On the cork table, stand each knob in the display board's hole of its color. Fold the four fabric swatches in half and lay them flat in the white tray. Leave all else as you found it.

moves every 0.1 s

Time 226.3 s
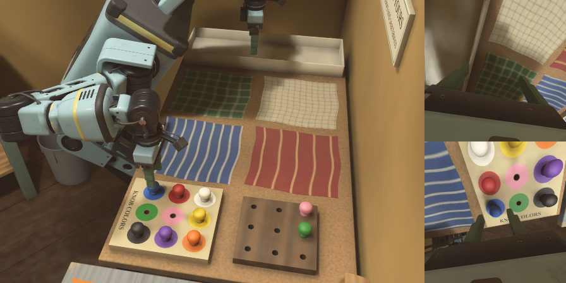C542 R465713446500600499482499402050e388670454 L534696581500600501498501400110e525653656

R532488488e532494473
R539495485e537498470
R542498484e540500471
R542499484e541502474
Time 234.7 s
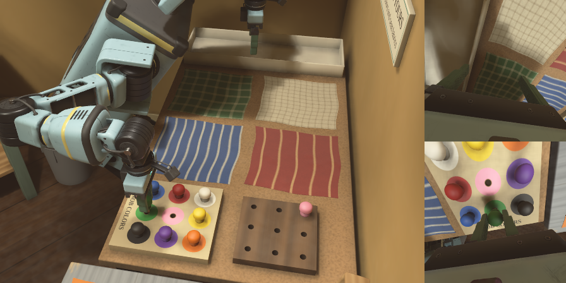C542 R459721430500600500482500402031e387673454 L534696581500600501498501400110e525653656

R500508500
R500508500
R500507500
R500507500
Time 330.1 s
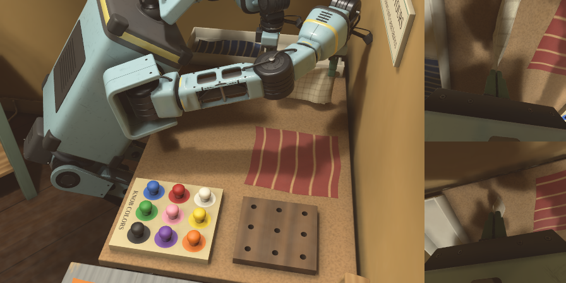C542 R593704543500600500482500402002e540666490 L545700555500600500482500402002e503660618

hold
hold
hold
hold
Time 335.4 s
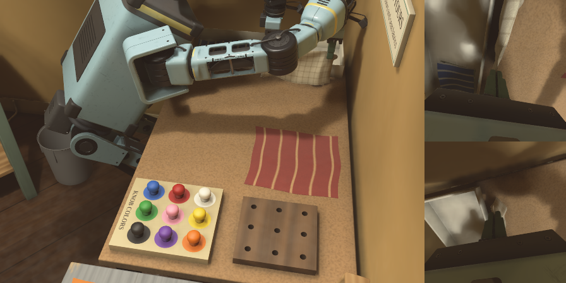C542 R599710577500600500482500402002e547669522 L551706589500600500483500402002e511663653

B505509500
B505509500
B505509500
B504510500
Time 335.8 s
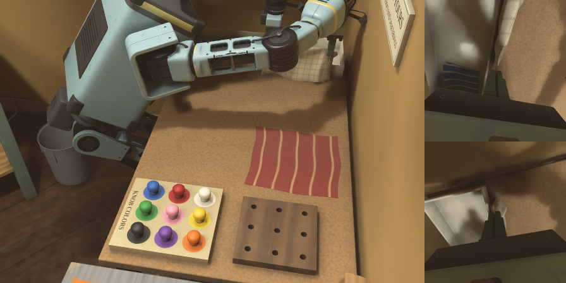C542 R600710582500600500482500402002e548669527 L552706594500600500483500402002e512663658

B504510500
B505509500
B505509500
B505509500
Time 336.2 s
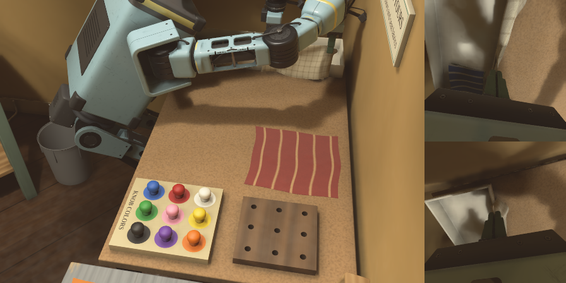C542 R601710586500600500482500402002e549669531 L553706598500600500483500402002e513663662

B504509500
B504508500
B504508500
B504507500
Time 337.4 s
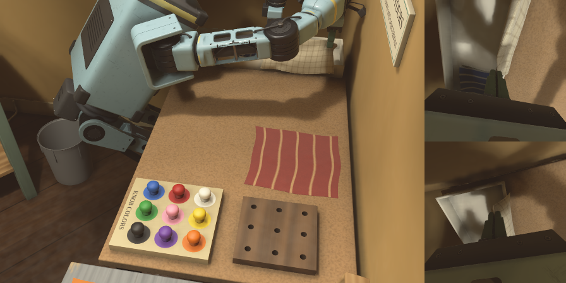C542 R603710595500600500482500402002e550669540 L554706607500600500483500402002e514663671

B500501500
hold
hold
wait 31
R500501501 L500501501
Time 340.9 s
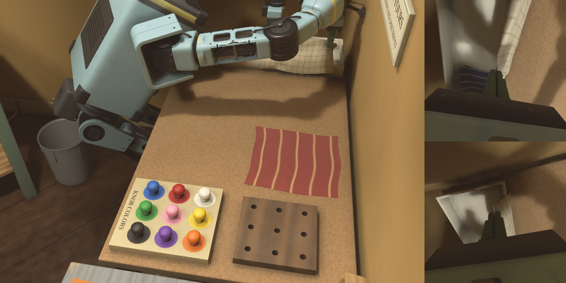C542 R603710595500600500482500402002e550669540 L554706607500600500483500402002e514663671

R501502502 L501503502
R502504503 L502505504
R502505505 L502506506499500500500
R502507507 L503508508
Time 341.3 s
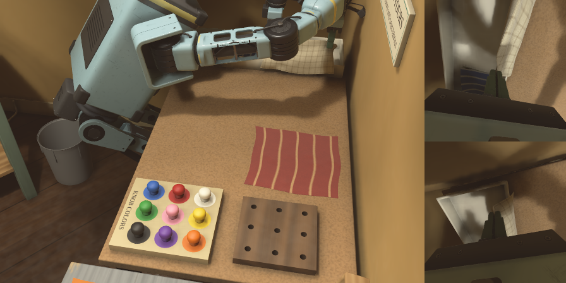C542 R603712597500600500482500402002e551670542 L555708609500600499483499402002e514664673

R503509508499500500500 L503510509499500500500
R503510507 L503512509
R503510508 L504513509499500501500
R503511508 L503514509498500501500
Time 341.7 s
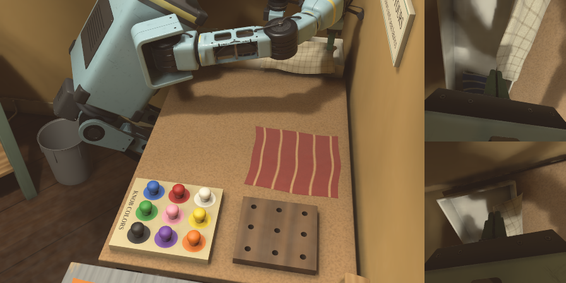C542 R604716600500600499482499402002e551672546 L556714613499600498483498402002e515667677

R503512508499500501500 L503514510498500500500
R502513508 L502514509498500500500
R501513508499500500500 L502514508497500500500
R501513508498500500500 L502514509497500501500
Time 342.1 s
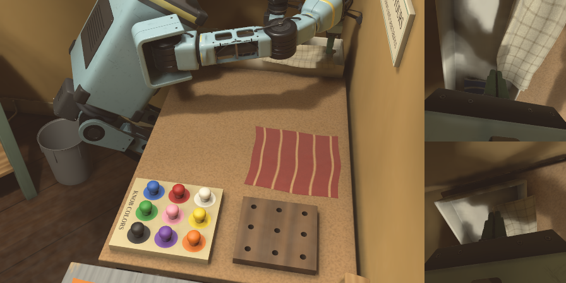C542 R605722604499600497482497402002e551674551 L557720617499600494482494402002e515672683

R502513509 L502513510498500501500
R502513511 L502513511498500500500
R503512512499500500500 L502512512498500500500e498506513
R503510514 L503510513e496503514
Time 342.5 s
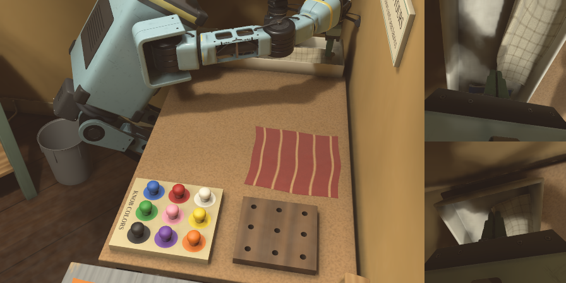C542 R606727609499600495482495402002e551677558 L558726622499600491483491402002e514676688

R502509514 L503508514499500501500
R502507514 L502507513498500501500
R503507513499500500500 L502506513
R502505511 L503504511
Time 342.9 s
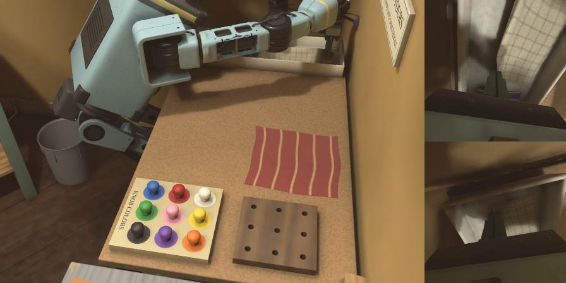C542 R607730615499600494482494402002e549678567 L559729628498599489483489402002e512678693

R501504508 L502504509499500500500
R501503506 L501503505
R501502505 L501502503
L501501502
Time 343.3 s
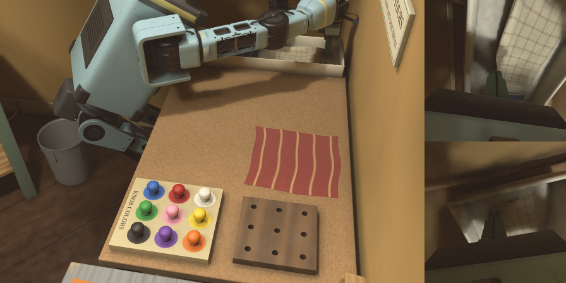C542 R608731617499600494482494402002e548679572 L559730630498599488483488402002e512679696

hold
hold
R500500500500500500520 L500500500500500500520
hold
hold
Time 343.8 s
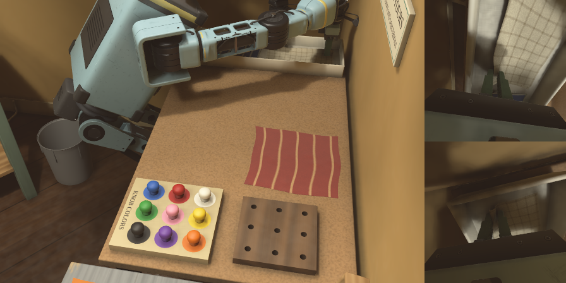C542 R608731617499600494482494402021e548679572 L559730631498599488483488402018e512679696

hold
hold
hold
R500499501 L500499501
R501499503 L500498503
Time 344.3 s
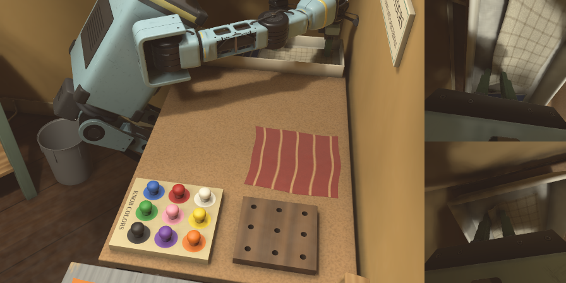C542 R608731617499600494482494402022e548679572 L559730631498599488483488402022e512679696

R501497506 L501496504501501499500
R501496508 L501495506502501499500
R502493509501500500500 L501493507502500500500
R502491510502500500500 L501490507503500500500
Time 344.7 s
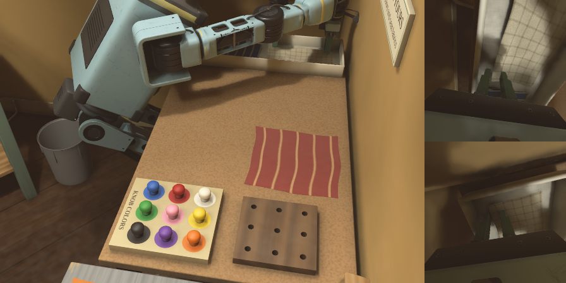C542 R608729621499600496482495402022e545678580 L560727634498600491482491402022e511678697

R501488507 L501487504503500499500
R500485502502500499503e501492500 L500485500504500499503
R499484496e512492473 L498485496504500499500
R499486490501501499505 L498487491503500499503
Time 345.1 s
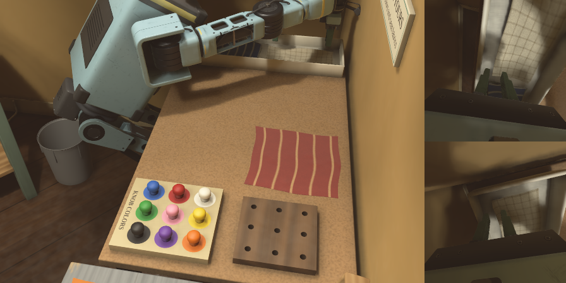C542 R608722621500600498482498402028e544674580 L559721633500600497482497402028e511673695

R496490488 L496489489
R496487488501500500503 L496487488501500500503
R496489488 L496489488
R497489487501500500503 L496490487501500500503e502490488
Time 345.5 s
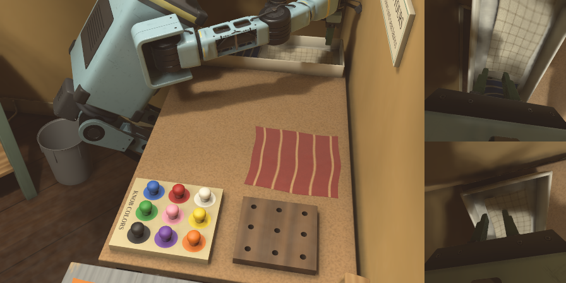C542 R607717616500600499482499402034e549672568 L558716628500600498482498402034e513670690

R497490488 L496490488
R497490489 L497491489501500500500
R497492492 L498493492
R498494494 L498494493
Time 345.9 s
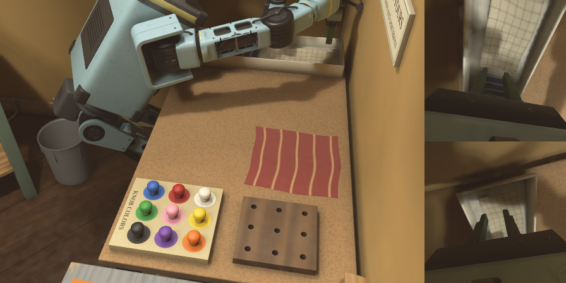C542 R606714611500600499482500402034e550670560 L557712623500600499482499402034e513667686

R499496495 L498495495
R499497497500500500503 L499497497501500500503
L500499499
hold
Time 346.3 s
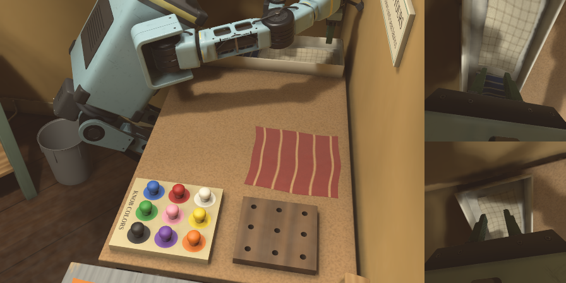C542 R605712610500600499482500402037e550670558 L556711622500600500482500402037e513666684

L500500500
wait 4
B499497500
B497494500
B495491500
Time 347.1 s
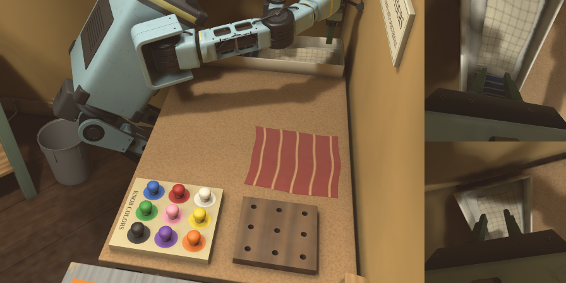C542 R605713609500600499482499402037e550670557 L556711621500600500482500402037e513666683

B494488500
B492485500
R500500499 B491482500
B490480500
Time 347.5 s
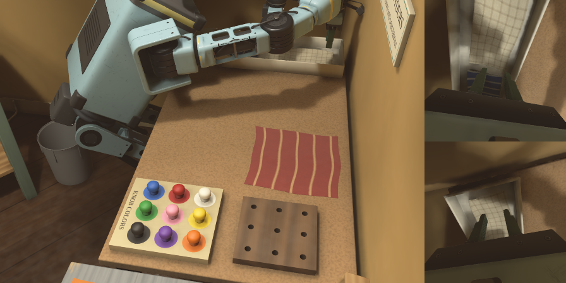C542 R604713602500600499482499402037e548670550 L555711614500600500482500402037e512666676

B488477500
B487475500
B486473500
B485471500
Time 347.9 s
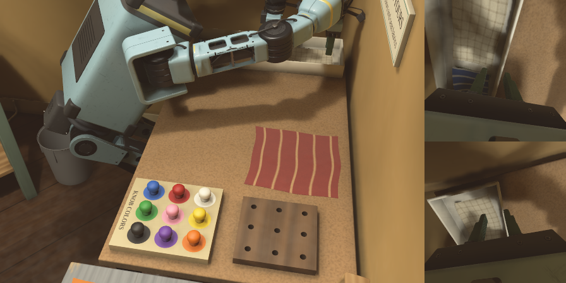C542 R601712590500600499482499402037e546670538 L552711601500600500482500402037e509666664

B484468500
B483467499
B482466499
B482464500
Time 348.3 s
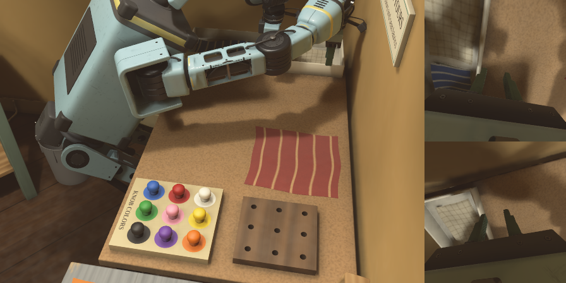C542 R598712573500600499482500402037e543670522 L549711585500600500482500402037e506666648

B481463500
B481462500
B481462500
B480462500
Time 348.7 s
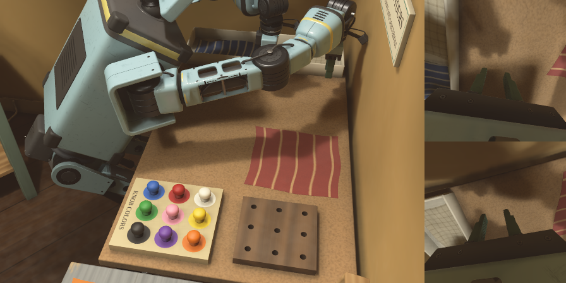C542 R595712555500600499482500402037e539670503 L546711567500600500482500402037e503666629

B480462500
B480461500
B480461500
B481463500
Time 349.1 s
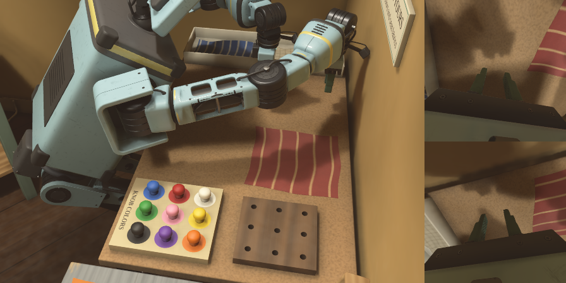C542 R591712536500600500482500402037e536670484 L542711547500600500482500402037e499666610

B481464500
B482465500
B483465499
B483467499
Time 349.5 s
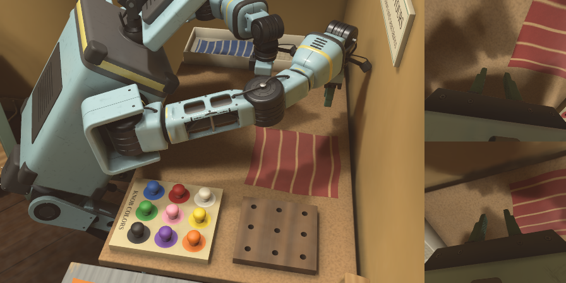C542 R588712518500600500482500402037e532670467 L539711530500600500482500402037e496666593

B484469500
B485471500
B486473500
B488476500
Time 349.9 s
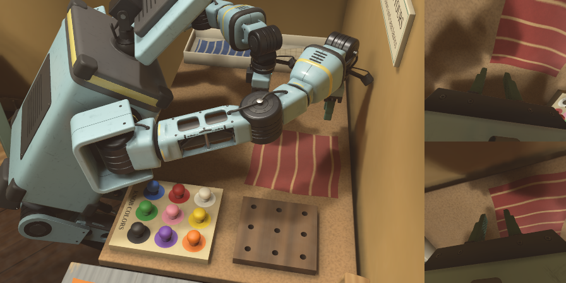C542 R585712503500600500481500402037e529670452 L536711515500600500482500402037e493666578

B489478500
B490480500
B491483500
B493486500
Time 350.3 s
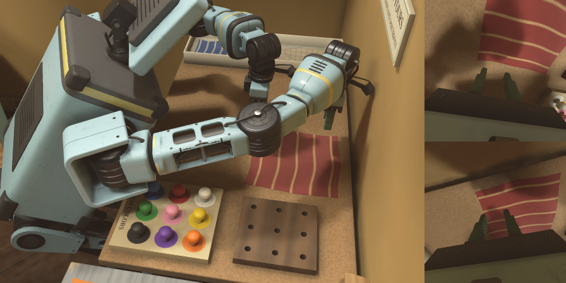C542 R583712494500600500481500402037e528670442 L534711505500600500482500402037e491666568

B494489500
B496492500
B498495500
hold
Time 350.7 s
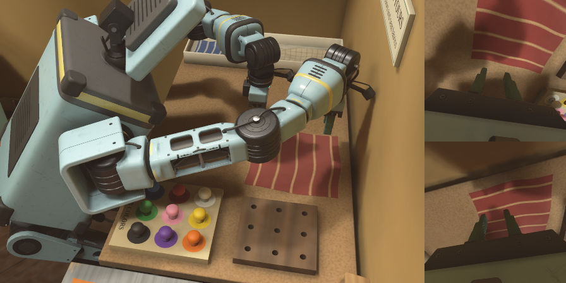C542 R582712489500600500481500402037e527670438 L533711501500600500482500402037e490666564

hold
hold
hold
hold
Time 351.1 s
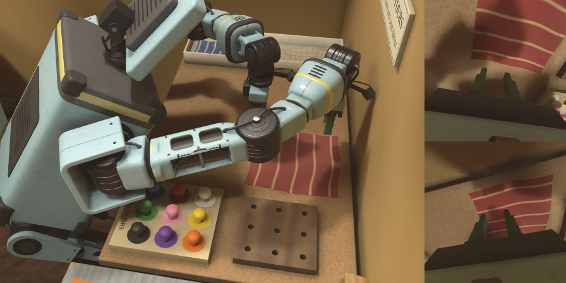C542 R582712490500600499481500402037e527670438 L533711502500600500482500402037e490666564

R501502497 L501502498
R501503494500500500503 L501503495500500500503
R502505490 L501506490
R503508486500500500503 L502508487500500500503
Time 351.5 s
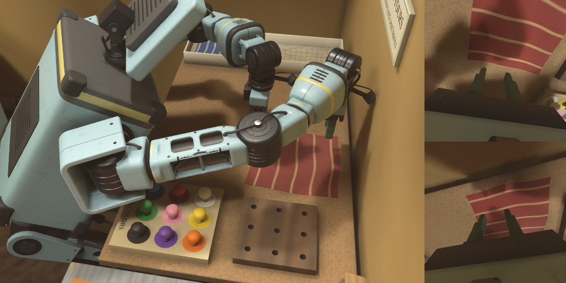C542 R583714486500600499481499402043e527671435 L534713498500600500482500402043e491667562

R504511482 L503511484
R504514479501499500500 L504514481
R504517479 L503518481
R504519482 L503520484500499500500
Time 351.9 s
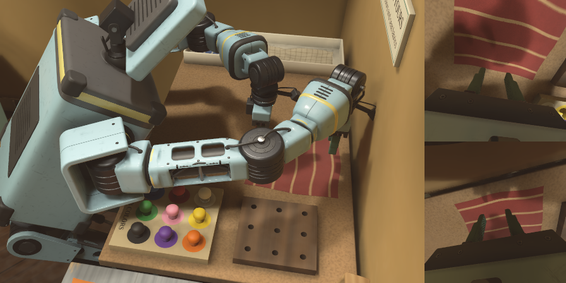C542 R585721477500600500482500402043e528675427 L535720491500600500482500402043e492670554

R503519488 L502519489
R502517494500500500503 L501516494499500500503
R500513497 L501512498
R500508499 L500508500
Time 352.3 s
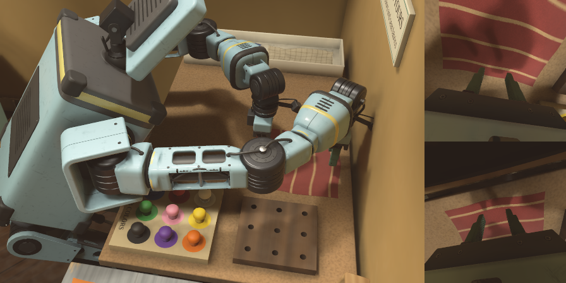C542 R585728475500600500483500402046e528679423 L536726488500600500482500402046e493674552

R500504500 L500504500
L500501500
hold
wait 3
R500501500 L500501500
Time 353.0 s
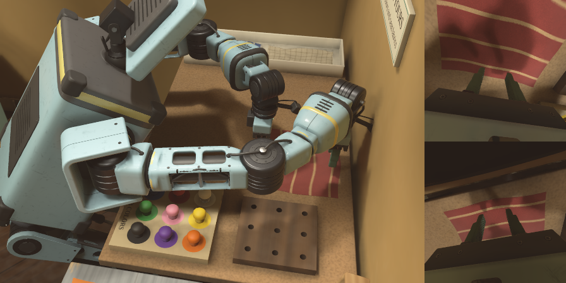C542 R585728475500600500483500402046e528679423 L536727488500600500482500402046e493675552

R500502501 L500502501
R500504501 L501504501
R500506501 L501506501501500499500e500500500
R501508501 L501508501e500499500
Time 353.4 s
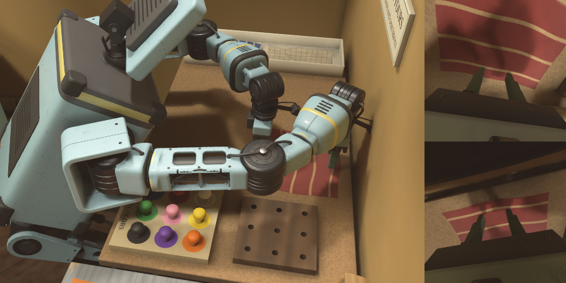C542 R585730475500600500483500402046e528680423 L536729489500600500482500402046e493676552

R501509501e500500501 L501508502
R500509501500501501500 L500509502
R500508501 L500509501
R500508501500500500500 L500508500
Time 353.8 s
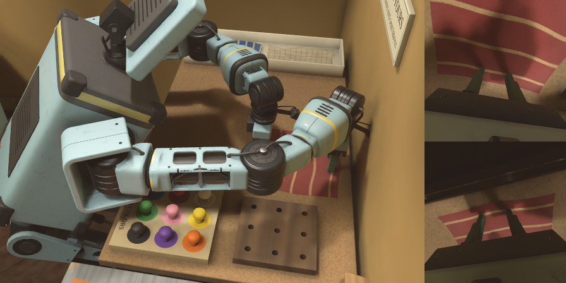C542 R585734475499600500482500402046e529681424 L536733489501600500482501402046e493677553

R500507500 L500507500
R500505500 L500505500
R500505500500500500497 L500504500500500500497
L500504500500500501496
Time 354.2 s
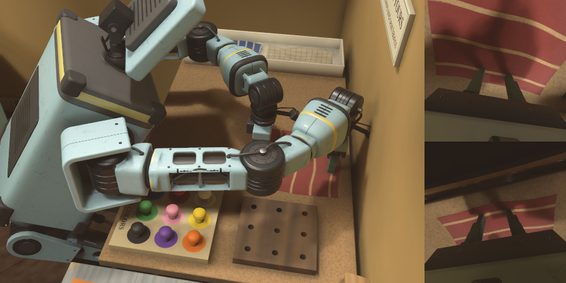C542 R585735476500600500482500402046e529682424 L536733489501600501482501402045e493678552

hold
R500505501
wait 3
R500505501501500501497 L500504500500500500497
hold
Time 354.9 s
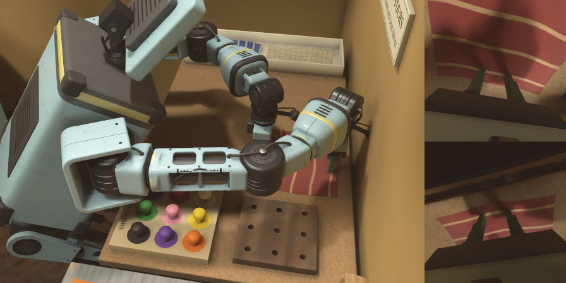C542 R585735475500600499482499402041e529682424 L536733489500600501482501402041e493678552

hold
hold
R500505502501500500494 L500504500500500500495
hold
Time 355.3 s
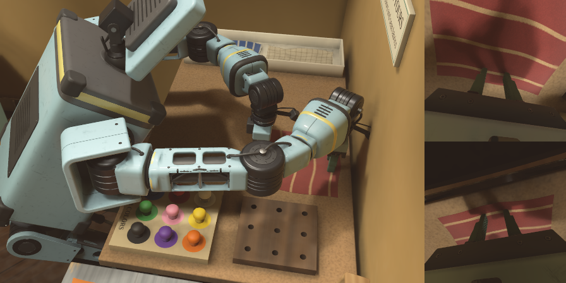C542 R585735475500600499481499402036e528682424 L536733489501600501482501402036e493678552

hold
hold
R500505502501499501495 L500504501500500500495
hold
R500505502501500500500
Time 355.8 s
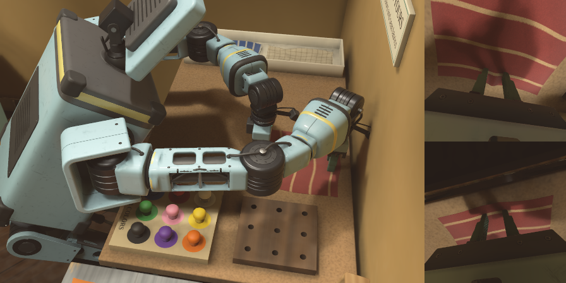C542 R585735475500600499482499402032e529682424 L536733489501600501482501402032e493678553

hold
R500505502501500500495 L501504500500500501495
hold
hold
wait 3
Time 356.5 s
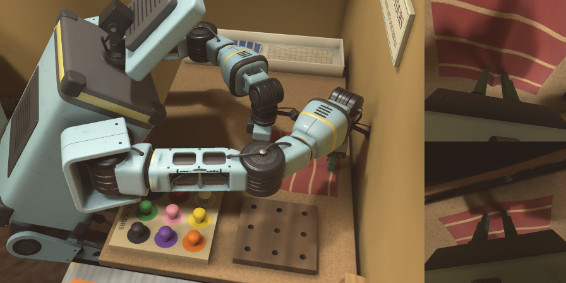C542 R585735475500600499481499402028e529682424 L536733489500600501482501402028e493678552

L500504500500500500494
hold
hold
hold
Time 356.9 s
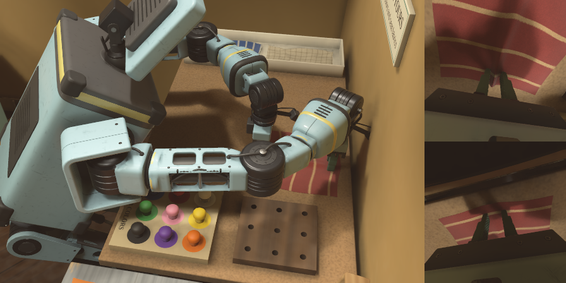C542 R585735475500600499481499402028e529682424 L536733489500600501482501402022e493678552

L501504501500500500494
hold
hold
hold
L501503500500500500494
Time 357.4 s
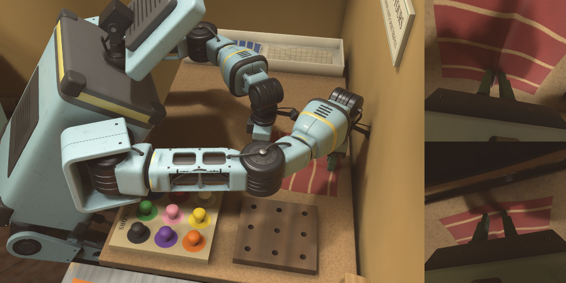C542 R585735475500600499481499402028e528682424 L536733489500600501482501402012e493678552

hold
hold
hold
L500503501500500500494
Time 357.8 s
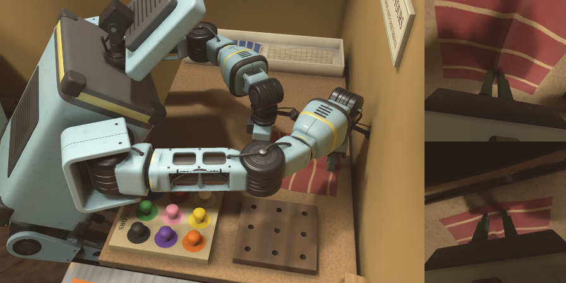C542 R585735475500600499481499402028e529682424 L536733489500600501482501402005e493678552

L500503501500500500494
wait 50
R500503502
R500500502
R500498502
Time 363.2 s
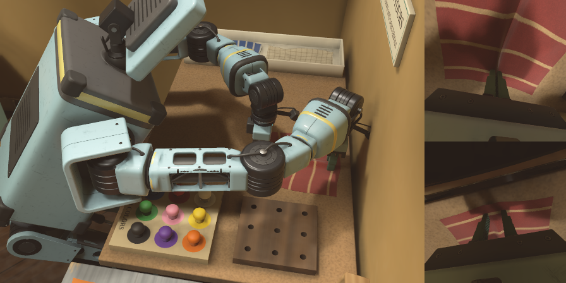C542 R585735475500600500482500402027e529682424 L536733489501600500482500402002e493678553

R500496501500499500517
R499495500
R498495500500500500533
R498497500
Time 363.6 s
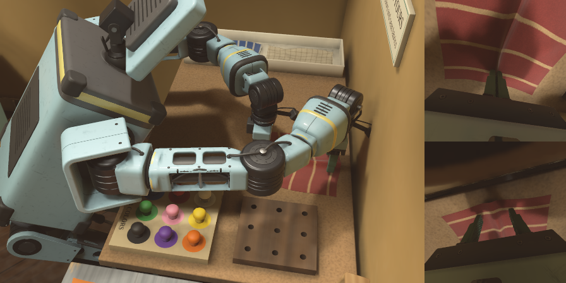C542 R584733476500600500482500402064e528681423 L536733489501600500482501402002e493678553

R498499501
hold
R500500500
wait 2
R500501500
R500502500500500500496
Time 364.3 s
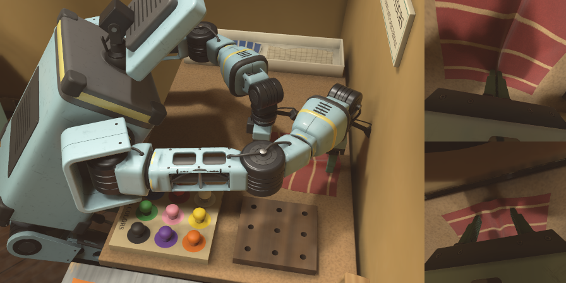C542 R584733476500600500482500402064e528681423 L536733489500600500482501402002e493678552

R500504500
R501506500
R501506500
R500506500500500501496
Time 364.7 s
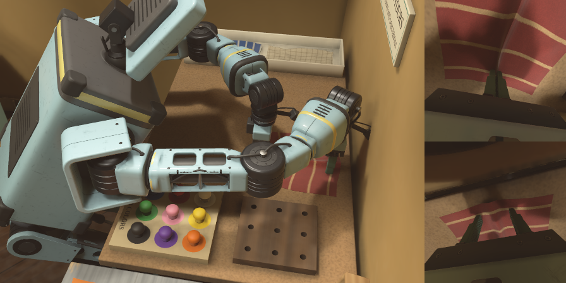C542 R584734476500600500482500402060e528682423 L536733489500600500482501402002e493678552

R500505500
R500504500
hold
R500504500501500500500
hold
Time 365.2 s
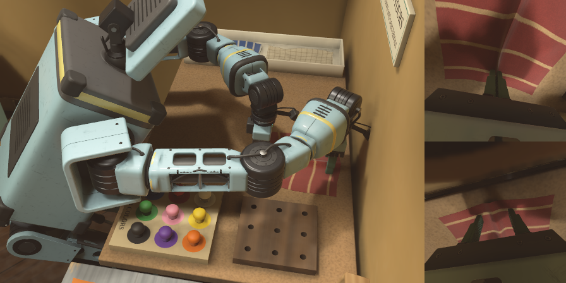C542 R584735476500600500482500402056e528682423 L536733489501600500482501402002e493678552

hold
R500504500500500500495
hold
hold
